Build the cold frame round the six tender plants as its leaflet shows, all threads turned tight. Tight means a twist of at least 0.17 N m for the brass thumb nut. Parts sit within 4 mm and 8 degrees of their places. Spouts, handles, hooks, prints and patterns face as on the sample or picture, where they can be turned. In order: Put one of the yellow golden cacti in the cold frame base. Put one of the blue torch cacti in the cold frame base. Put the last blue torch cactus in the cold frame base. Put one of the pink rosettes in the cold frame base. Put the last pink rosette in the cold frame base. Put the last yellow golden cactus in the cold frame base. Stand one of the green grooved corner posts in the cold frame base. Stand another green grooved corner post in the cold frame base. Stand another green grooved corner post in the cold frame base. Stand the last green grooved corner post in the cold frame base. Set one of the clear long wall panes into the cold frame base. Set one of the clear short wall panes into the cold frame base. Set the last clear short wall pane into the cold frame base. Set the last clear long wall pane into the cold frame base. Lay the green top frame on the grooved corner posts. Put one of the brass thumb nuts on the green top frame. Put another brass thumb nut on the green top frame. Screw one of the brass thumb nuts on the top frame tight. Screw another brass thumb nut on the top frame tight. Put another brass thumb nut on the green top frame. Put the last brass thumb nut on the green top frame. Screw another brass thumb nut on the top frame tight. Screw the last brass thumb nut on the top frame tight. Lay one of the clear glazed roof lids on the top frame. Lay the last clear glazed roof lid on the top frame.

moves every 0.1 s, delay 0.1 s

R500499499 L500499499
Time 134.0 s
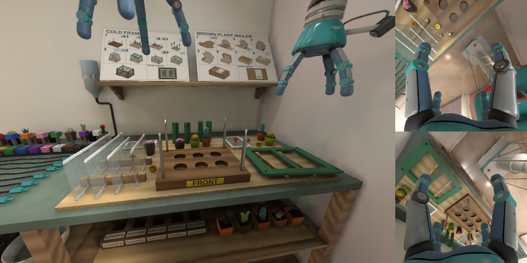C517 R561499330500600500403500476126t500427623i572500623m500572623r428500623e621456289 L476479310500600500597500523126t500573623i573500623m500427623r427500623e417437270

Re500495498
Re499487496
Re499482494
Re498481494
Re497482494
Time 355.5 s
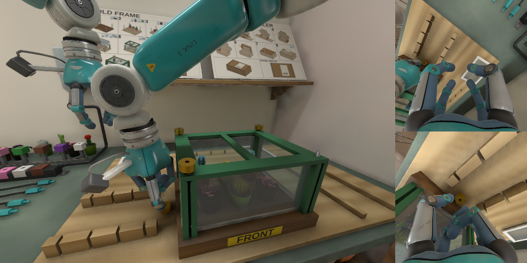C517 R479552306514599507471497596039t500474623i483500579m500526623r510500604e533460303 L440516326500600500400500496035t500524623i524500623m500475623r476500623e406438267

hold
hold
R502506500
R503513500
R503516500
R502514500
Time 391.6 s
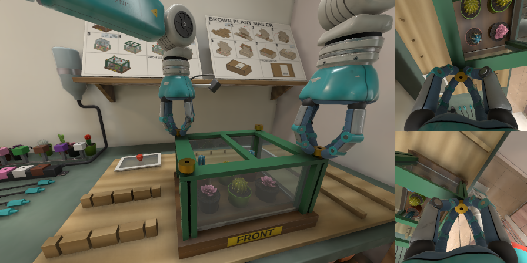C517 R552523302500600499492499400017t500485622i515500623m500516622r485500623e614436286 L486523331500600500569500428016t500515623i515500623m500485623r485500623e435463280

hold
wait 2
Li478499487r521499487
R500498499500501500500 Li478499487r521499487
R500498499500506500500 Li478499487r521499487
R500499499500513500500 Lt500483490i478498487r521498487
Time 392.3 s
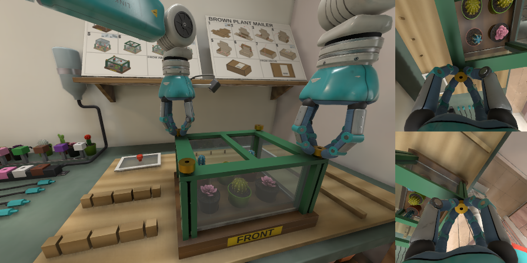C517 R552523302500600499495499400017t500485622i515500623m500516622r485500623e615437286 L486523331500600500572500431016t500515623i515500623m500485623r485500623e435463280

R500498499500522500500 Li478498487r521498487
R500498499500529500500 Li478498487r521498487
R500499499500531500500e497495499 Li478498487r521498487
R500498499500529500500 Li478498487r521498487
R500498499500522500500 Li478498487r521498487
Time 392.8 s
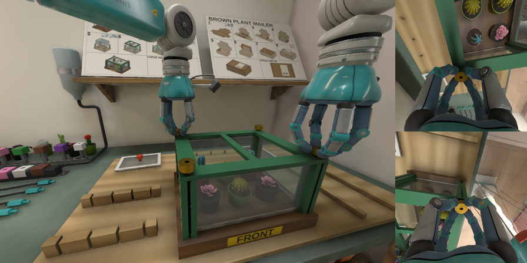C517 R552523302500600499456499410017t500485622i515500623m500516622r485500623e614436285 L486523331500600500572500431016t500515623i515500623m500485623r485500623e435463280

R500498499500515500500 Li478498487r521498487
R500499499500499500500 L500499499500500500500i479498487r521498487
Li479498487r521498487
Li479498487r521498487
R500499499500501500500 Li479497487r521497487
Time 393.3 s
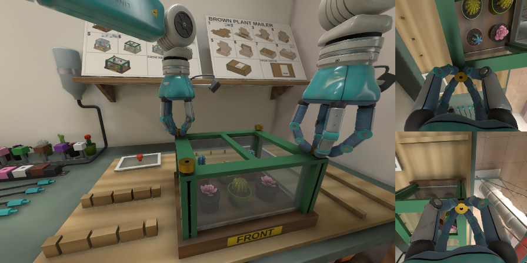C517 R552523302500600499442499418017t500485622i515500623m500516622r485500623e614435285 L486523331500600500573500431016t500515623i515500623m500485623r485500623e435463280

Li479497487r521497487
Rt500512493i479500488m500482490r520500488 L500498499t500484491i481498489m500520489r519498489
R500498499t500506497i490500495m500491496r510500495 Lt500493497i491499496m500509496r509499496
Rt500499500i501500500m500501500r499500500 L500497499t500501500i501500500m500499500r499500500
R500497499t500498500i502500500m500502500r499500500 Lt500502500i502500500m500498500r498500500
R500496499t500497500i502500500m500503500r497500500 L500496499t500503500i502500500m500497500r497500500
R500491499t500497500i503500500m500503500r497500500 L500491499t500503500i503500500m500497500r497500500
R500484500t500494500i507500500m500506500r493500500 L499485499t500507500i506500500m500494500r493500500
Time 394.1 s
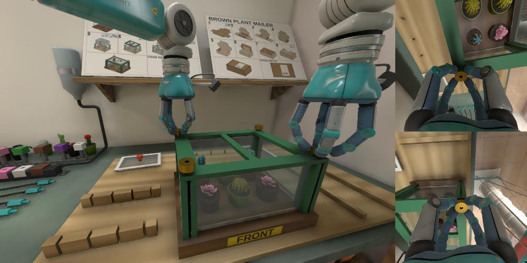C517 R552522302500600499442499419023t500482622i518500623m500519623r482500623e614435285 L486522331500600500572500431022t500518623i518500623m500482623r482500623e436463280

R502479505501503500500i506500500 L495480499i506500500
R505478512501506500500 L488479499
R509486525502508499500t500498501 L479486497
R513497537502510499500 L469498493m500499500
R514508546502511499500e494504509 L458505492m500499500
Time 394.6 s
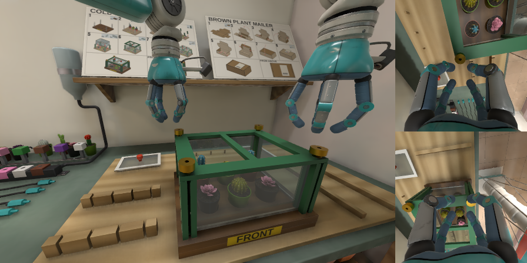C517 R554513311500600501434501425035t500476623i524500623m500524623r476500623e616434282 L479514330500600500572500431034t500524623i524500623m500476623r476500623e430458280

R514514552503512499500e489506515 L450504493
R512517555503510499500e485509520 L449502495
R509518556502508500500e480512524 L455500497
R505519556502507500500 L466500499500500500500
R502520556503507500500 L477498500
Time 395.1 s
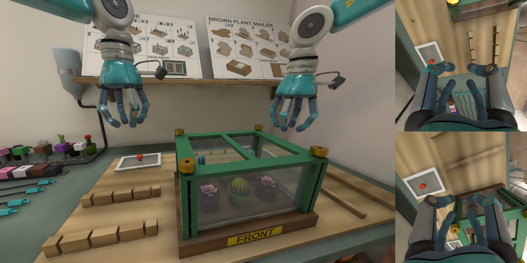C517 R560522340502600504421504438035t500476623i524500623m500524623r475500623e610438291 L455516328500600500572500431035t500524623i524500623m500476623r476500623e408458275

R501522554503507500500 L487498500
R502525552503508500500
R502530547503509500500
R503535540503508500500
R504533528502506500500
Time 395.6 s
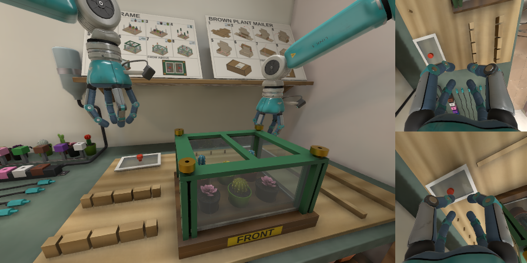C517 R561535366503600507414506449035t500476623i524500623m500524623r475500623e595452305 L450516328500600500572500431035t500524623i524500623m500476623r476500623e403458273

R504528516502505500500
R503517507
R501506502
R500500500
hold
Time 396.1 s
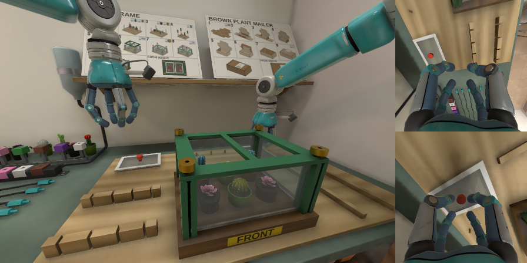C517 R562548374503600509411507456035t500476623i524500623m500524623r475500623e589464310 L450516328500600500572500431035t500524623i524500623m500476623r476500623e403458273

R501499499
hold
hold
hold
R500506500
R500513500
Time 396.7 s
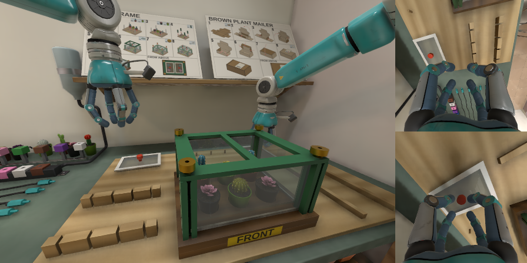C517 R562549374503600509411507456035t500476623i524500623m500524623r475500623e589464310 L450516328500600500572500431035t500524623i524500623m500476623r476500623e403458273

R499517500 L500499499
R499514501
R500508500
hold
hold
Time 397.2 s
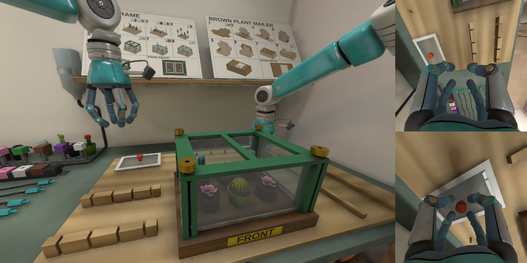C517 R562556375503600509411507456035t500476623i524500623m500524623r475500623e587470311 L450517328500600500572500431035t500524623i524500623m500476623r476500623e403458273

Rt500505500i495500500m500497501r505500500
Rt500506500m500496501
Rt500506500i494500500r505500500
Rt500506500i494500500m500494500r506500500
Rt500506500i494500500m500494500r506500500
Rt500506500i494500500m500494500r506500500
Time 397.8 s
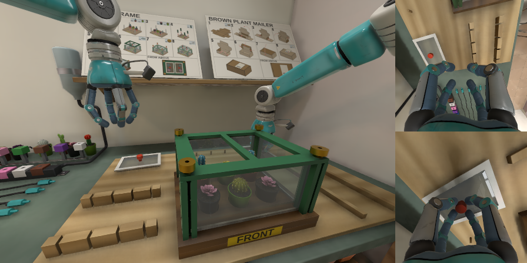C517 R562556375503600509411507456024t500483623i519500624m500520624r481500623e587470311 L450517328500600500572500431035t500524623i524500623m500476623r476500623e403458273

Rt500506500i494500500m500494500r506500500
Rt500503498i495500498m500495498r505500498
Rt500508495i488500493m500487493r512500493
Rt500513492i481500488m500480488r519500488
R500497499t500514492i480500488m500479488r520500488
R500489498
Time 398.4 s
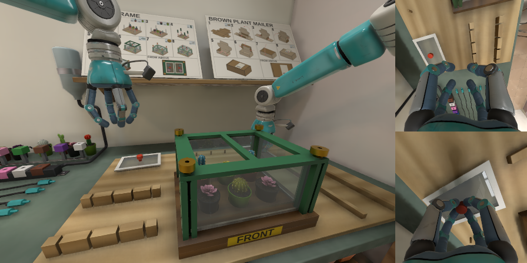C517 R562556375503600509411507456016t500487623i515500624m500516624r485500623e587470311 L450517328500600500572500431035t500524623i524500623m500476623r476500623e403458273

R500478496
R500464492
R499452487
R499443484
R499439481499500500500e513459484
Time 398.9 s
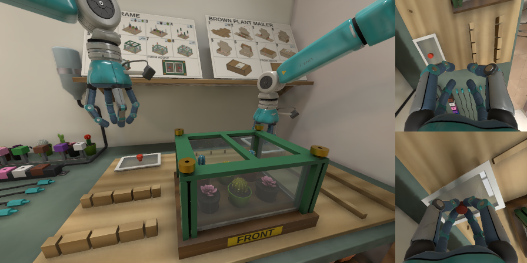C517 R562542372503599510411507456015t500487623i514500623m500516623r486500623e591459308 L450517328500600500572500431035t500524623i524500623m500476623r476500623e403458273

R498438479
R495440476
R490449470
R485460464499500500500
R478479457
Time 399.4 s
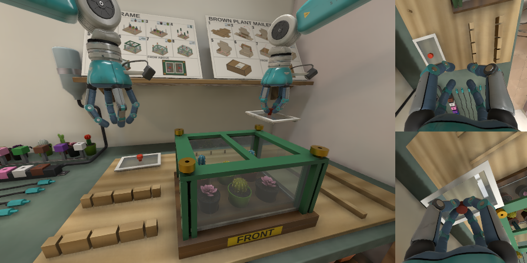C517 R560514362503600509411507456015t500487623i514500623m500516623r486500623e599439298 L450517328500600500572500431035t500524623i524500623m500476623r476500623e403458273

R472497453
R468507451
R465509449e491487496
R462508451e484487499
R464507455e480489502
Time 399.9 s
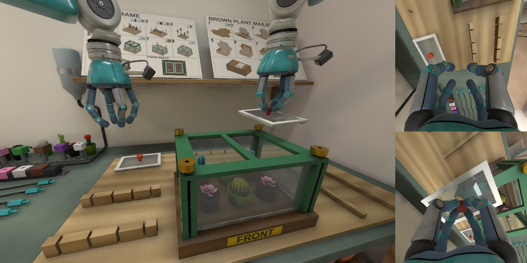C517 R544509335503600508411507455015t500488623i514500623m500516623r486500623e599431292 L450517328500600500572500431035t500524623i524500623m500476623r476500623e403458273

R472508465e482493504
R481510476499500501500e485497504
R490508488
R497503496
hold
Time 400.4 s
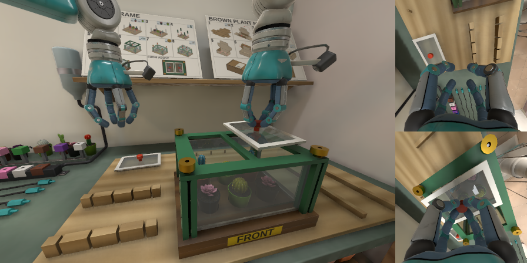C517 R532514319503600508411506455015t500488623i514500623m500516623r486500623e591427294 L450517328500600500572500431035t500524623i524500623m500476623r476500623e403458273

hold
R500499499
hold
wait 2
R503503500497501502500
R504508500494502503500
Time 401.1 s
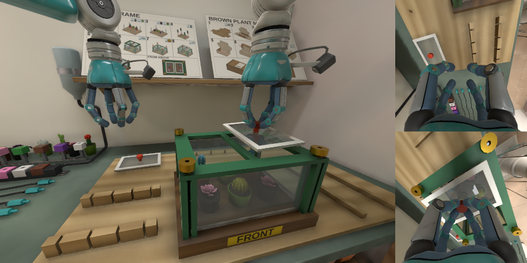C517 R531515319503600508411506455015t500488623i514500623m500516623r486500623e591427294 L450516328500600500572500431035t500524623i524500623m500476623r476500623e403458273

R504510500495501503500
R502509500
R500505499
R500502499t500512494i481501489m500479488r519501490
R500500499i481501489r519501490
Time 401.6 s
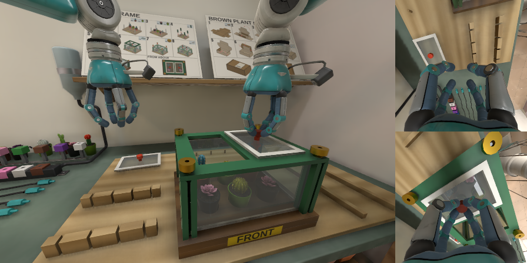C517 R532520319499600501410500456015t500488623i514500623m500516623r486500623e593431296 L450516328500600500572500431035t500524623i524500623m500476623r476500623e403458273

Ri481501489r518501489
Rt500512493i481501489r519501489
Ri481501489m500479487r519501489
Ri481501489r518501489
Ri481501489r518501489
Rt500509495i485501492m500483491r514501492 L500499500
Rt500503499i495500498m500494498r505500498 L501504505501499500500
Rt500499500i501500500m500501500r499500500 L501511512502499501500
R500498499t500498500i502500500m500502500r498500500 L500520521505498501500
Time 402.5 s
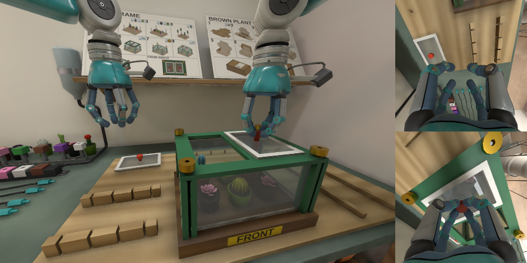C517 R532520319499600501410500456016t500488623i514500623m500517623r486500623e593431296 L450517329500600500573500431035t500524623i524500623m500476623r476500623e404458273

R501496500t500497500i503500500m500503500r497500500 L499527530507496501500
R501489499t500496500i504500500m500504500r496500500 L497532537509494501500
R501483499t500491500i508500500m500508500r492500500 L495535540511493502500
R507483499t500492500m500505500 L493537536513492502500
R515486500499500500500t500494500 L493537531514492501500
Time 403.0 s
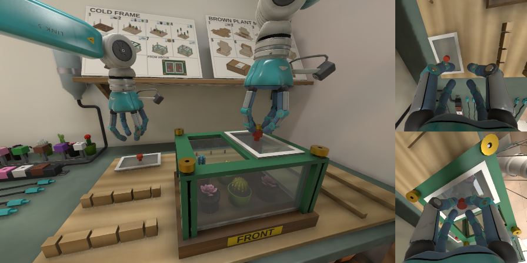C517 R533516319499600501410500456027t500482623i519500623m500522624r480500623e594430295 L448533346497599513578511438035t500524623i524500623m500476623r476500623e413468278

R529494501499500499500 L494532521511494500500
R541501503 L497524511507497500500
R551505504 L499513504504498501500
R556505505499500500500 L500504500
R558504505 L500500499
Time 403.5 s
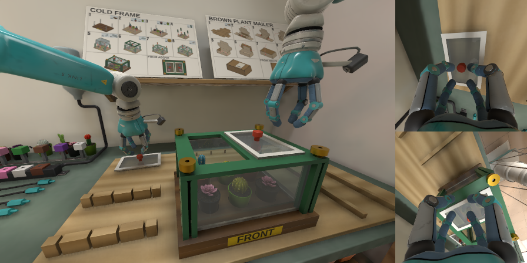C517 R550514321500600501410500457036t500476623i524500623m500525624r476500623e609433288 L446548356494596528583521448035t500524623i524500623m500476623r476500623e417478279

R556503505
R551501504500500499500 L500499499
R545500502
R533499501
R521499501
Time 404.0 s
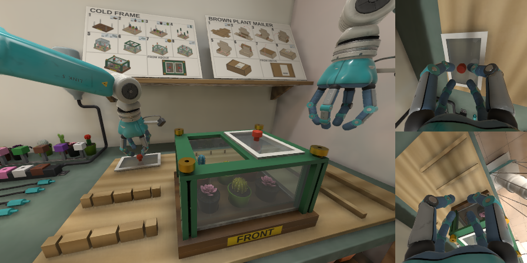C517 R578516324500600500410500456036t500476623i524500623m500525624r475500623e627441275 L446549357493596529583521449035t500524623i524500623m500476623r476500623e417479279

R510498500
hold
hold
hold
hold
L499506501
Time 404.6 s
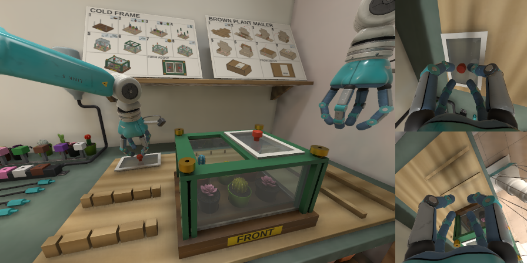C517 R584516324500600500410500456036t500476623i524500623m500525624r475500623e630443272 L446549357493596529583521449035t500524623i524500623m500476623r476500623e417479279

L498513502501500499500
L498516503
L499514503
R500499499 L500508501
L500501500
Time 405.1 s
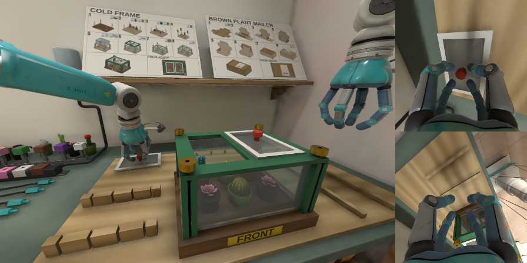C517 R584516324500600500410500456036t500476623i524500623m500525624r475500623e630443272 L445555358494595529583521449035t500524623i524500623m500476623r476500623e419483279

hold
hold
Lt500495500i494500500m500506500r505500500
hold
Lt500495500i494500500m500506500r505500500
Lt500495500i494500500m500506500r505500500
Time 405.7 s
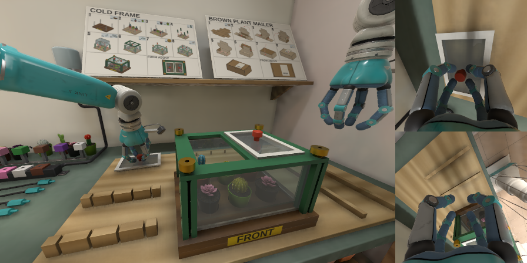C517 R584516324500600500410500456036t500476623i524500623m500525624r475500623e630443272 L445556358494595529583521449027t500520623i520500624m500480624r479500623e420484279

Lt500495500i494500500m500506500r505500500
Lt500495500i494500500m500506500r505500500
Lt500495500i499500499m500501499r505500500
Lt500497498i495500497m500506497r504500498
Lt500492495i487500493m500513493r511500494
L500499499t500488493i480500489m500520489r517500490
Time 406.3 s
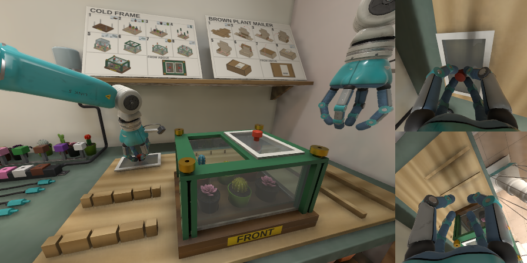C517 R584516324500600500410500456036t500476623i524500623m500525624r475500623e630443272 L445556358494595529583521449018t500515624i516500624m500483624r484500624e420484279

L501494498500501500500t500490495i484500492m500516492r514500493
L502485497
L504472495499505500500i485500493
L507459491498511501500r513500493
L510449488497517502500t500489495i483500492m500517491r515500492
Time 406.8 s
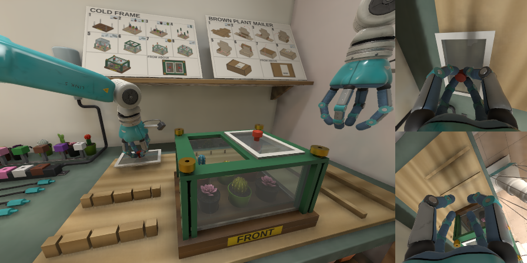C517 R584516324500600500410500456036t500476623i524500623m500525624r475500623e630443272 L446550357495596529582521446016t500514623i515500623m500485623r485500623e417480279

L512443486496522502500t500488494i481500490m500519490r517500491
L515441485495527501500t500487493i480500488m500521488r519500489
L518443483495530501500
L522449480496531501500
L528457477497532500500i480500489
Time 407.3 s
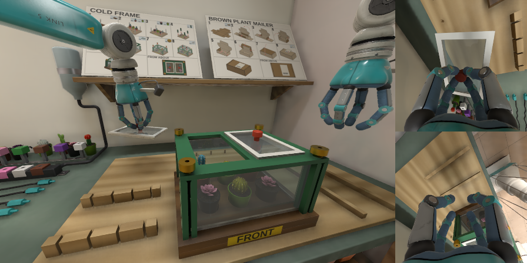C517 R584516324500600500410500456036t500476623i524500623m500525624r475500623e630443272 L453522350504597522550517415015t500514623i514500623m500485623r485500623e412464277

L535467473498532500500
L543478470498530500500
L549486467499526499500
L551490466499520498500e516491502
L551494465499519498500e518493502
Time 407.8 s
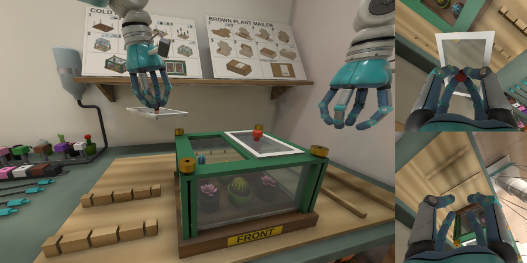C517 R584516324500600500410500456036t500476623i524500623m500525624r475500623e630443272 L474506336514598514498514401015t500514623i514500623m500485623r485500623e416456277

L552497465500521498500e521500504
L550503466501523498500e521504504
L544510470501525497500
L533517477501523497500
L518521486501518497500
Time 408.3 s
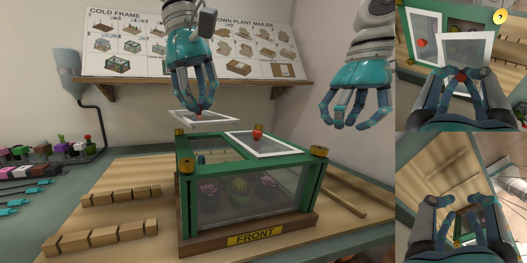C517 R584516324500600500410500456036t500476623i524500623m500525624r475500623e630443272 L501507318522597507459516410015t500514623i514500623m500485623r485500623e426456279

L507518494501511498500
L501509498500505499500
L500502499
hold
L500499499
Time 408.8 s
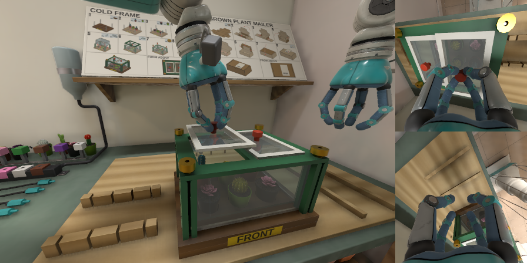C517 R584516324500600500410500456036t500476623i524500623m500525624r475500623e630443272 L506515314526597503443518420015t500514623i514500623m500485623r485500623e428462280

hold
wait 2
L500505500500499501500
L499512501500498501500
L500513500
L500509500m500520489
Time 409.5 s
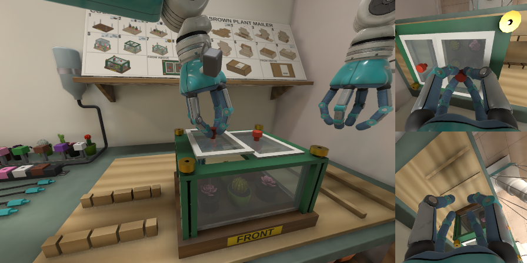C517 R584516324500600500410500456036t500476623i524500623m500525624r475500623e630443272 L506518315525597503444517419015t500514623i514500623m500485623r485500623e428464280

L500505499
L500502499
hold
hold
L500499499
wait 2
Lt500493496i490500495m500511495r510500495
L500498499t500500501i499500500m500501500r501500500
Lt500502500i501500500m500499500r499500500
L500496499t500503500i502500500m500497500r497500500
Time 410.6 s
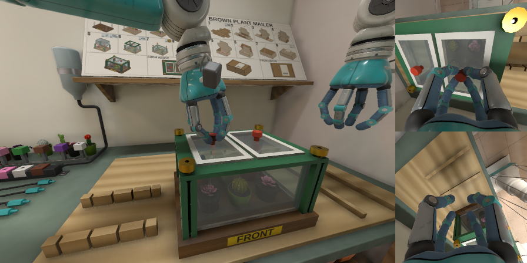C517 R584516324500600500410500456036t500476623i524500623m500525624r475500623e630443272 L506521315525597503444517419017t500515623i515500623m500485623r485500623e428465280

L500490499t500503499i503500499m500497499r497500499
L499483499500499501500t500507499i508500499m500492499r492500499
L494482498499496503500t500515500i516500500m500485500r485500500
L486486496498493505500t500517500i518500500m500482500r483500500
L472493493498492506500
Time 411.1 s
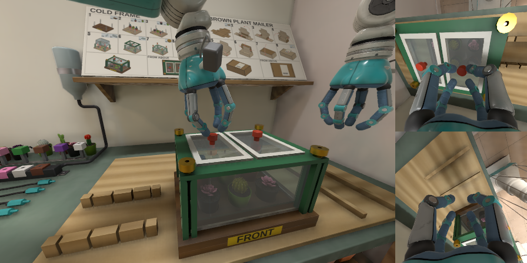C517 R584516324500600500410500456036t500476623i524500623m500525624r475500623e630443272 L505516315524597503445516418029t500521623i520500623m500479623r479500622e428462280

L459499489497491507500r492500500
L451503485497490507500m500497500
L448504482498490507500
L446504480498490508500
L447502479498490508500
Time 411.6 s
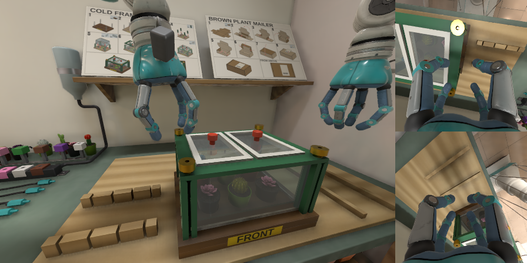C517 R584516324500600500410500456036t500476623i524500623m500525624r475500623e630443272 L483515308511599502460506409059t500536623i536500623m500463623r464500623e412458276

L452500482498492506500e464491482
L459500485499494504500
L470499490499497503500
L480499493499499502500
L491498496
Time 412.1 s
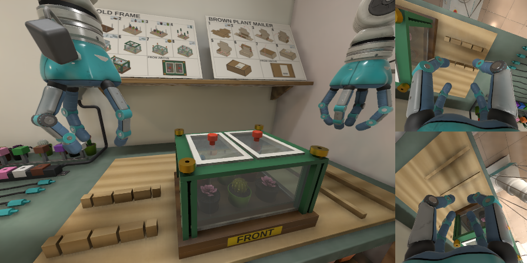C517 R584516324500600500410500457036t500476623i524500623m500525624r475500623e630443272 L459517300501600500472501404059t500536623i537500623m500463623r463500623e394455268

hold
hold
L500499500
L500499500
hold
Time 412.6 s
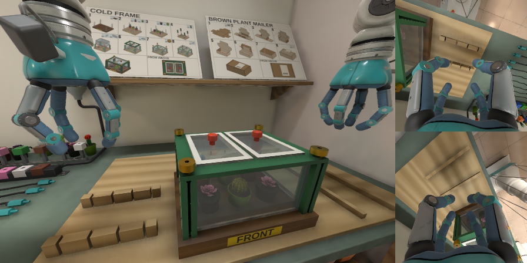C517 R584516324500600500410500456036t500476623i524500623m500525624r475500623e630443272 L456517299500600500472500404059t500536623i537500623m500463623r463500623e392455266

hold
hold
hold
hold
hold
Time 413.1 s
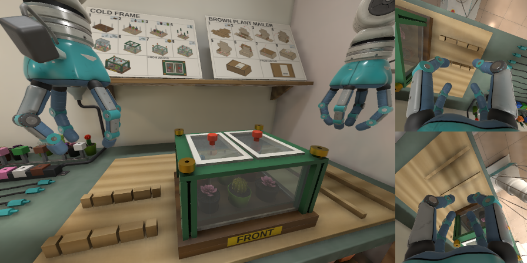C517 R584516324500600500410500456036t500476623i524500623m500525624r475500623e630443272 L456517299500600500472500404059t500536623i537500623m500463623r463500623e392455266

done
